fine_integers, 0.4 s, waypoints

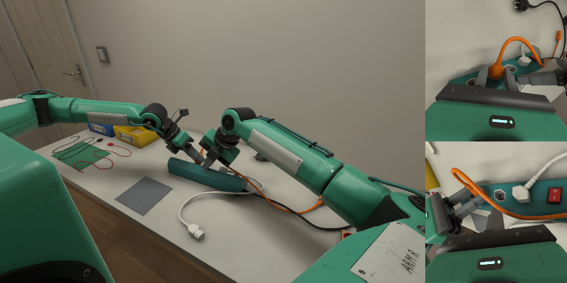R 558 40 71, -3 52 -85, 5 -85 -52, 0. L 595 100 57, 33 -51 -79, -39 -84 38, 35. Camera 116 -271 468, 73 47 -50, 52 -85 -3
55802,3982,7067,-25913,-779,132,0,59452,9976,5674,25599,-4225,5972,3512

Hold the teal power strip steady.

55831,3927,5096,-26149,-732,247,0,59050,9914,4726,25671,-4247,5783,2514
